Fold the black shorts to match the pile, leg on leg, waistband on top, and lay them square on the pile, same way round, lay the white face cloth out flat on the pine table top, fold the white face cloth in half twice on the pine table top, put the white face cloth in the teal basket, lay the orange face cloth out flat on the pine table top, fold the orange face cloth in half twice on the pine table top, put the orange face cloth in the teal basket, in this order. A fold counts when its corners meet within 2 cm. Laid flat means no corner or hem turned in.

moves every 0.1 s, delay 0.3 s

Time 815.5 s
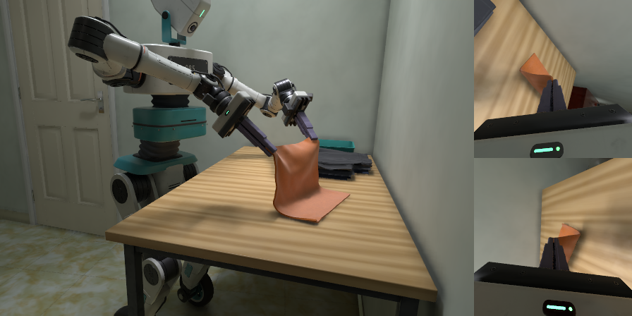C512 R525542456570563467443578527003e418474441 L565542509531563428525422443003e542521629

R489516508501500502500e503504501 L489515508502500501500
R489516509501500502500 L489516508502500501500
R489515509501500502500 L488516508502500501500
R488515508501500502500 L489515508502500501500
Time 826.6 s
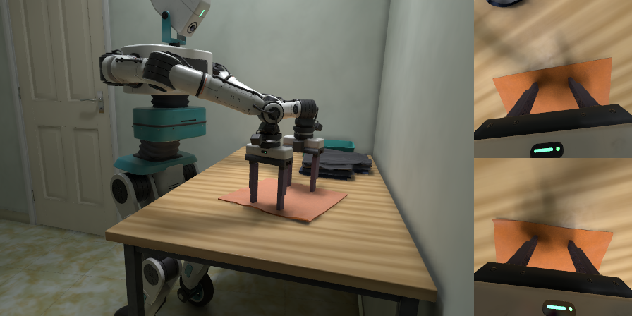C512 R524583468500600500421500561079e454490458 L557583509500600500579500439079e537519581

hold
R500503499500500500493 L500503500500500500493
hold
hold
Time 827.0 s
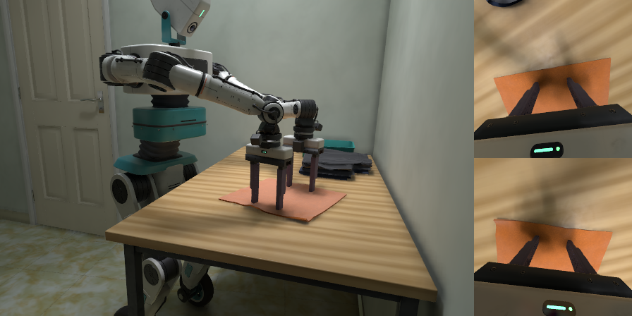C512 R524583468500600500421500561073e454490458 L557583508500600500579500439073e537519581

hold
hold
L500504500
R499503500500500500493 L500504500500500500493
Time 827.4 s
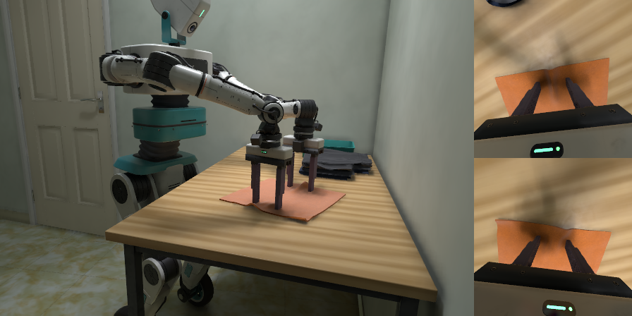C512 R524583468500600500421500561066e454490458 L557583508500600500579500439066e537520581

L500503500
hold
hold
hold
hold
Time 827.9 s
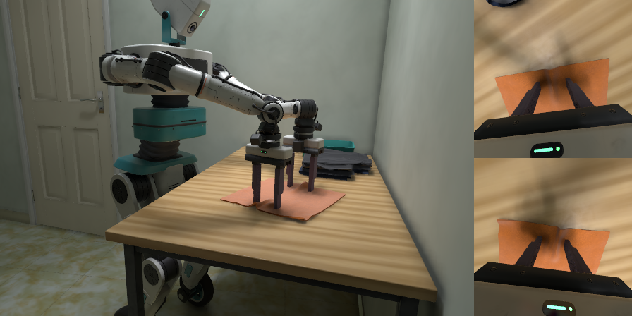C512 R524583468501600500421501561059e454490458 L557583508500600500579500439066e537520581

R499503499500500501494 L500503500500500500493
hold
hold
hold
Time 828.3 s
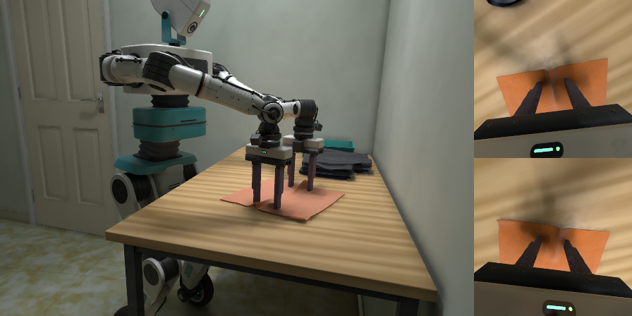C512 R524583468501600500421501561059e454490458 L557583508500600500579500439053e537520581

L500504500
hold
R500503500500500500493 L500503500500500500493
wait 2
L500504500500500501504
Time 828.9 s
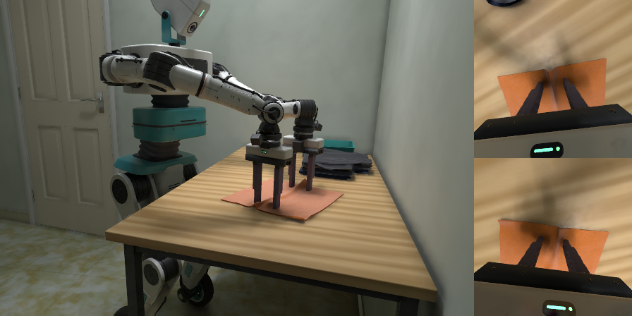C512 R524583468500600500421500561053e454490458 L557583508500600500579500439053e537520581

hold
hold
R500503500500500500493 L500503501500500500493
hold
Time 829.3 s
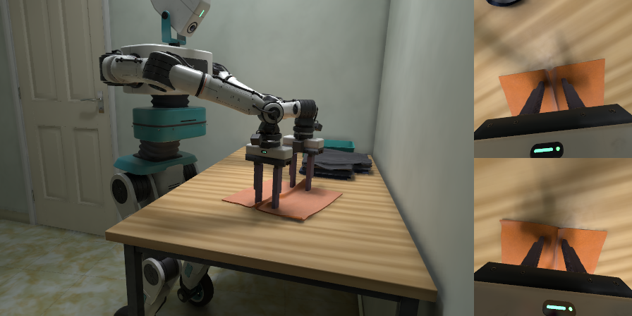C512 R524583468500600500421500561046e454490458 L557583508500600500579500439046e537520581

R500503500500500500493
hold
hold
R499502500 L501504500
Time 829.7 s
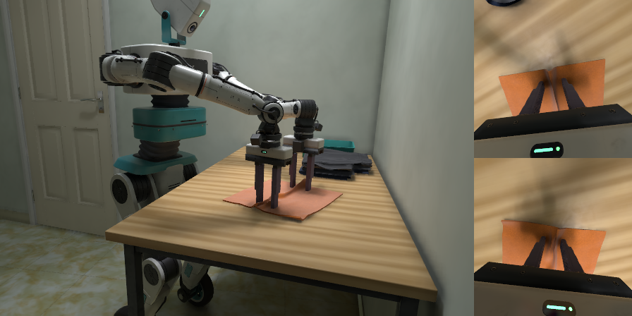C512 R524583468500600499421501561040e454490458 L557583508500600499579500439047e537520581

R499502500501500501493 L501504500501500500493
hold
R500503500500500500500 L500504501
hold
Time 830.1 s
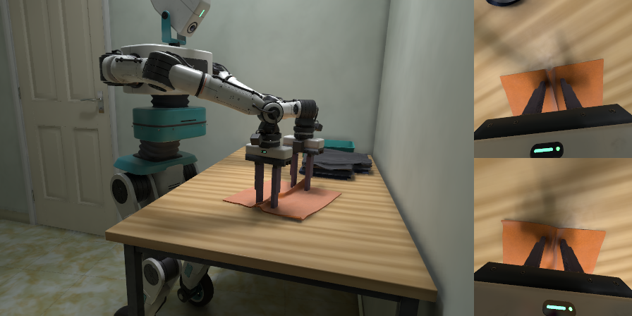C512 R524583468500600499421501561039e454490458 L557583508500600500579500439033e537520581

hold
hold
R500503499500500500493 L500504501500500500493
hold
hold
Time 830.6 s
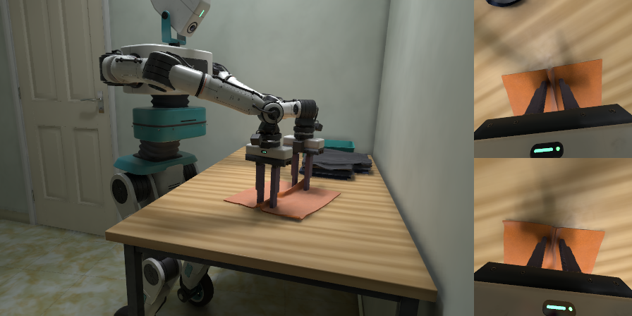C512 R524583468500600500421500561033e454490458 L557583508500600500579500439033e537519581

R499504499 L500504501500500500504
hold
R499503499
R499503499500500501493 L500504501501500501493
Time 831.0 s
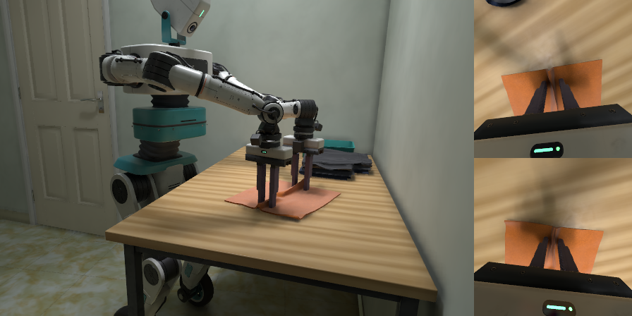C512 R524583468501600500421501561026e454490458 L557583508500600500579500439033e537520581

hold
hold
hold
hold
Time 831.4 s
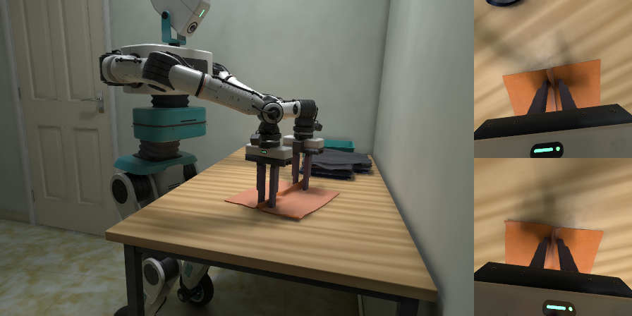C512 R524583468500600500421500561026e454491458 L557583508500600500579500439026e537520581

R500504500
R500504500500500500493 L500504501500500500493
hold
hold
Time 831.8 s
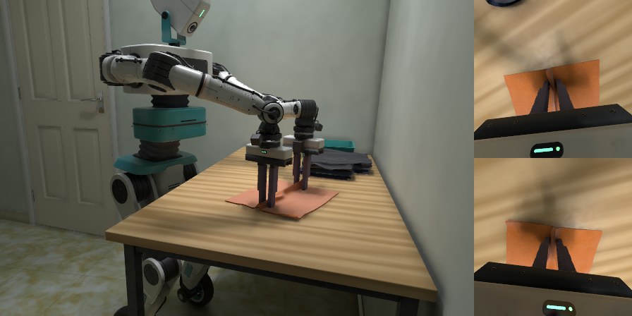C512 R524583468500600500421500561020e454491458 L557583508500600500579500438019e537519581

hold
R499503499500500501494 L500504501501500500495
hold
hold
R499504500
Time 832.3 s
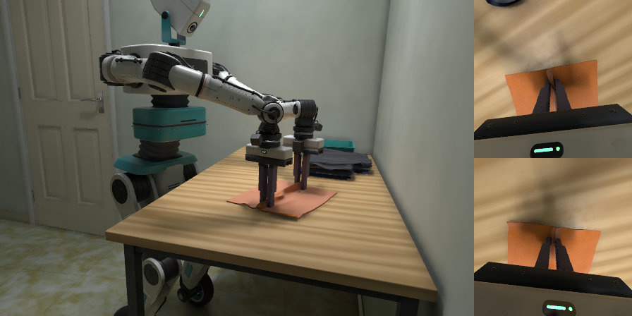C512 R524583468501600500421501561014e454491458 L557583508500600499579500438013e537520581

hold
hold
hold
R499503499 L501505501
hold
L500504501
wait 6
R499504499
hold
hold
hold
R499503499
hold
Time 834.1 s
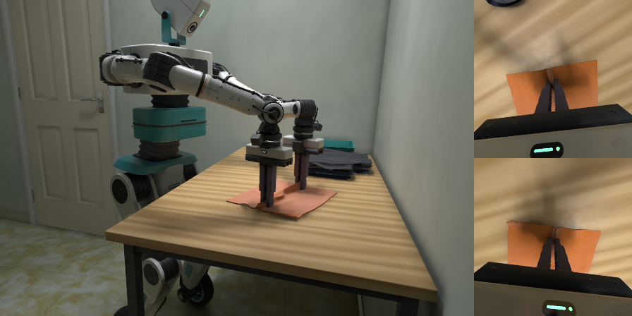C512 R524583468500600500421500561009e454491458 L557583508500600500579500438008e537520581

hold
hold
hold
hold
R499504499
hold
hold
hold
R499503499
hold
hold
hold
hold
hold
R499504499
hold
hold
R499503499
hold
hold
hold
hold
R499504499
hold
hold
R499503499
hold
hold
hold
R499504499
hold
hold
hold
R499503499
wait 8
R499503499500500500508
hold
hold
hold
R500503500500501501508
hold
hold
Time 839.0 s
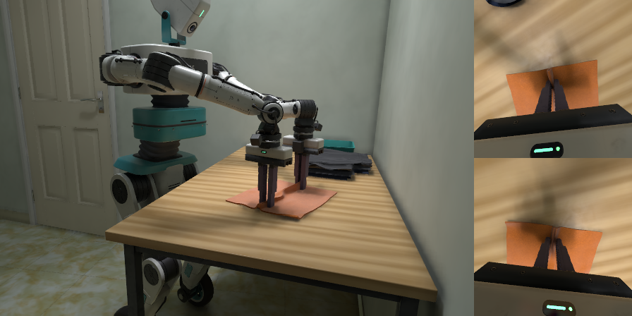C512 R524583467501600500421501561016e453491458 L557583508500600500579500438008e537520581

hold
R499504500500500500509
hold
hold
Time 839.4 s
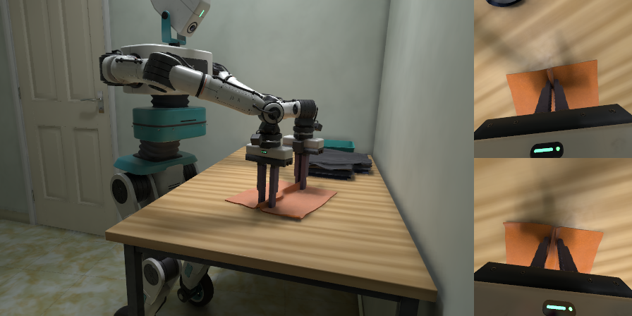C512 R524583467500600500421500562024e454491458 L557583508500600500579500438008e537520581

R499503500
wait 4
R500504500
hold
hold
R499503500
hold
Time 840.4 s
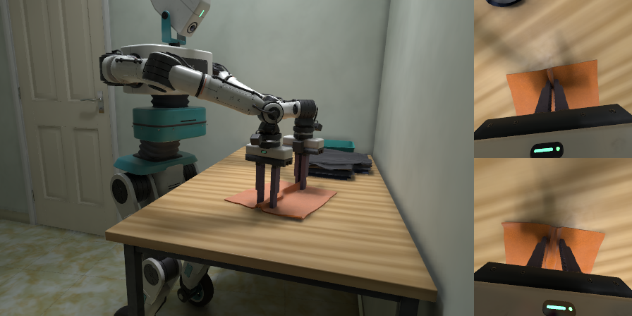C512 R524583467500600500422501562033e454491458 L557583508500600500579500438008e537520581

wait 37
R500503500500500500508
hold
hold
R499503500
R499503500501499501508
hold
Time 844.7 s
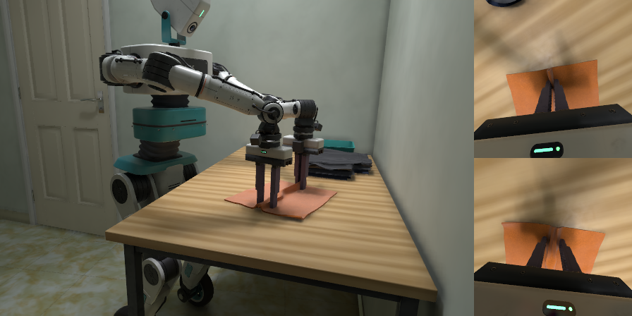C512 R524583467501600499422501562041e454491458 L557583508500600500579500438008e537520581

hold
hold
R500503500500500500509
hold
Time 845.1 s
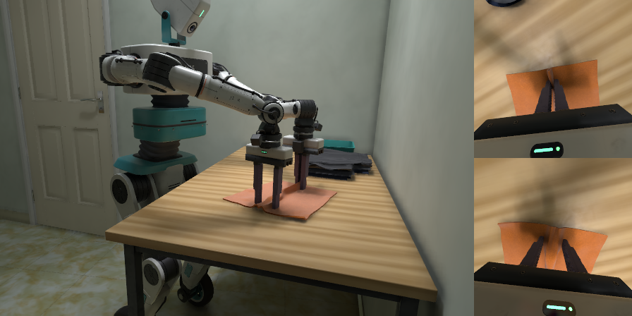C512 R524583467500600500421500561049e454491458 L557583508500600500579500438008e537520581

hold
hold
R500503500500500500508
hold
hold
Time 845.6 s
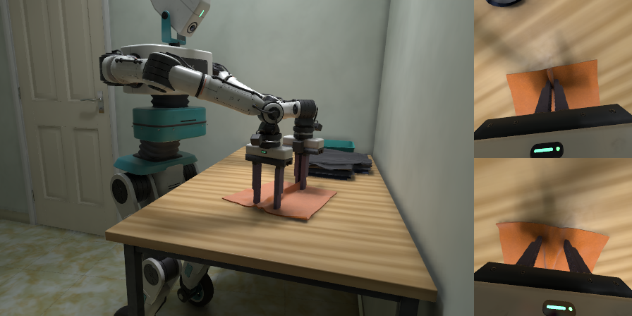C512 R524583468500600500421500561058e454491458 L557583508500600500579500438008e537520581

hold
R499504500500500501509
hold
hold
hold
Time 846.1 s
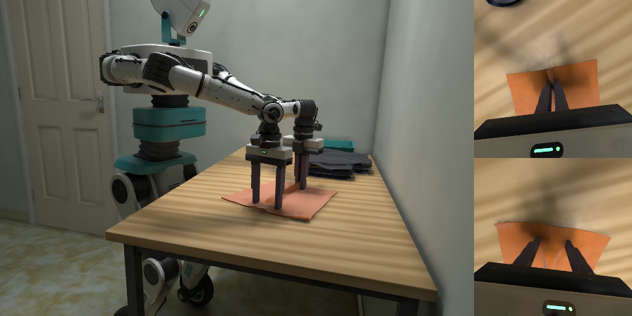C512 R524583468500600500421500561065e454491458 L557583508500600500579500438008e537520581

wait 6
L500501500
L500497500
L500493500
L500488500500500500495
L500487500
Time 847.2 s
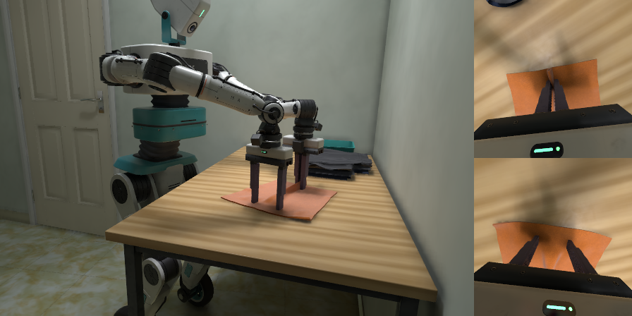C512 R524583468500600500421500561074e454491458 L557583508500600500579500438008e537519581

L500488499
L500490499
L500493499
hold
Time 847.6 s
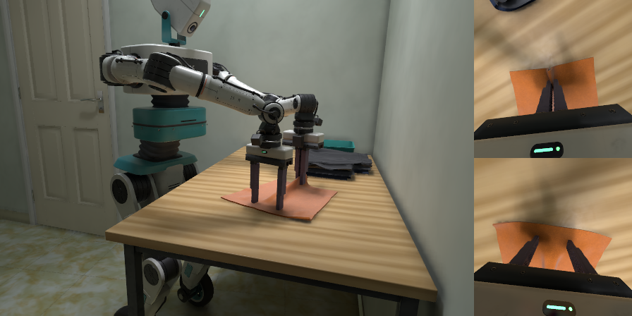C512 R524583468500600500421500561074e454491458 L556578508500600500579500438005e538518581

hold
L500500500
hold
hold
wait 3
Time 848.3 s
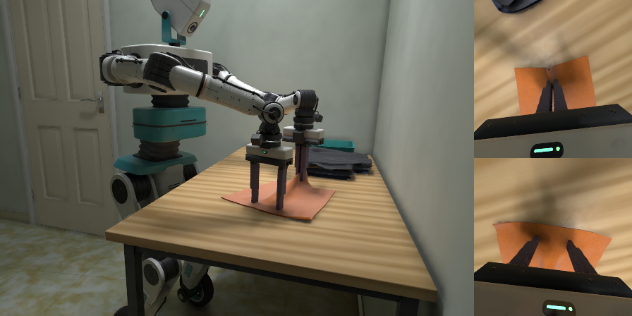C512 R524583468500600500421500561074e454491458 L556575508500600500579500438005e538517580

R499503500500500500495
hold
R499504500
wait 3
R499503500500500500495
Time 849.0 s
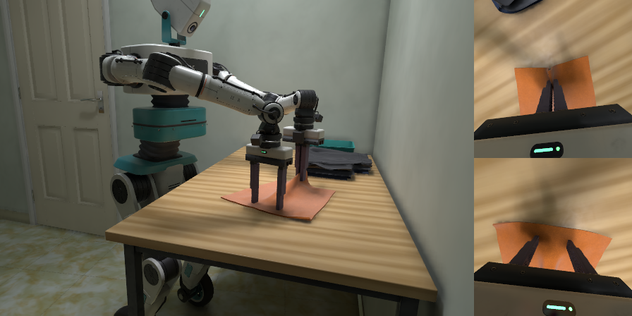C512 R524583468500600500421500561069e454491458 L556575508500600500579500438005e538517580

hold
R499504499500500500493
hold
R499503499500500501494
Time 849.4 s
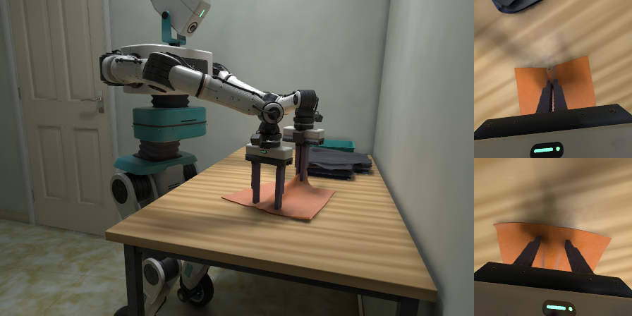C512 R524583468500600500421501561064e454491458 L556575508500600500579500438005e538517580

hold
R499504500
hold
hold
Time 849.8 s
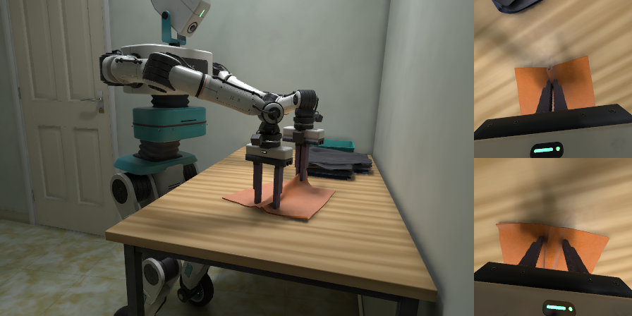C512 R524583467500600500421500561052e454491458 L556575508500600500579500438005e538517580

hold
R499504500500500500506
R499503500
hold
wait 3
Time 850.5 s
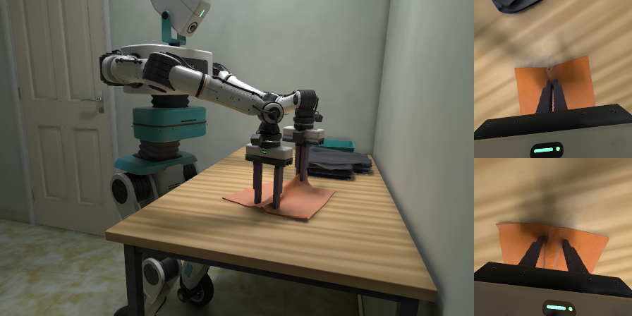C512 R524583468500600500421500561052e454491458 L556575508500600500579500438005e538517580

R499503500500500500507
hold
R499502500500501501505
hold
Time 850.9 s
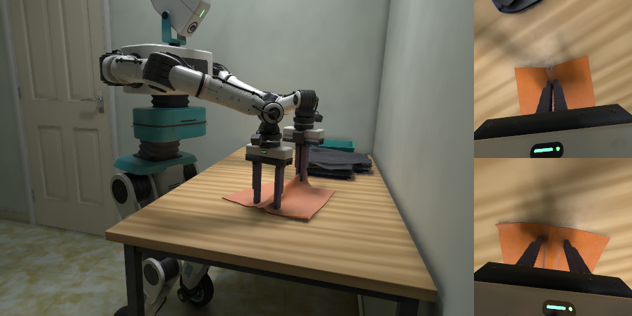C512 R524583467500600500421500561057e454491458 L556575508500600500579500438005e538517580

R499503500500500500505
hold
hold
hold
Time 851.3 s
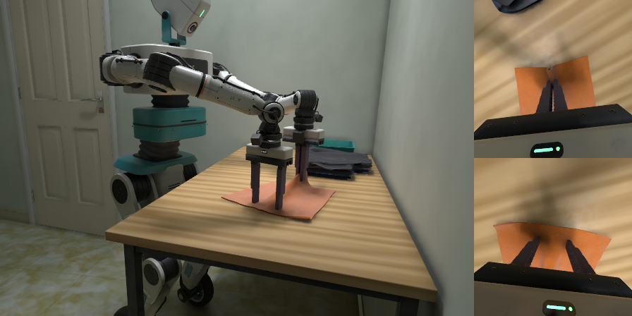C512 R524583468500600500421500562069e454491458 L556575508500600500579500438005e538517580

hold
R499499500
R500496500500500500497
R500492500
R501489500500500500481
R503489503
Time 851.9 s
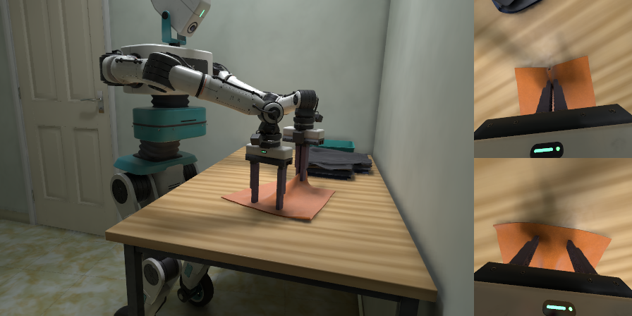C512 R524583468500600500421500562074e453491458 L556575508500600500579500438005e538517580

R504491505500500500472
R505493506
R504496506
R503498504
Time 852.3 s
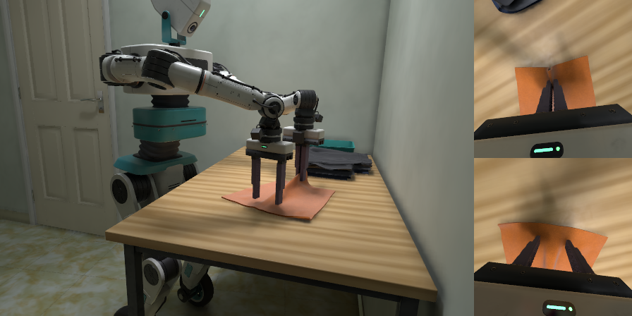C512 R524579468500600500421500562056e453489457 L556575508500600500579500438005e538517580

hold
R500500500
hold
R499500499500500500497
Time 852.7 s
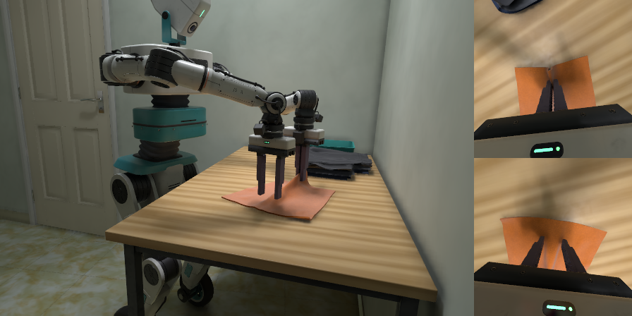C512 R526577470500600500421501562046e455488459 L556575508500600500579500438005e538517580

R498501498
R497502496500500500492
R496503495
R495504495500500500496
R496506496
